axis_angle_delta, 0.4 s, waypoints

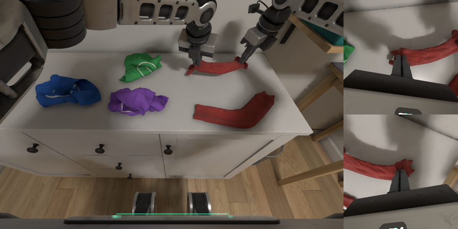R 598 -273 860, 18 12 -98, 54 -84 0, 3. L 578 -93 862, 35 -14 -93, -37 -93 0, 3. Base. Head 0 54. Camera 114 0 1176, 58 0 -81, 0 -100 0

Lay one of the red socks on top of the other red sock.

right position: -12.9 -2.1 0.8; rotation: -0.02 0.00 1.00 6.9; gripper: 0.0
left position: -15.1 -3.0 0.6; rotation: 0.01 0.05 1.00 6.7; gripper: 0.2
base: 0.0 0.0 0.0
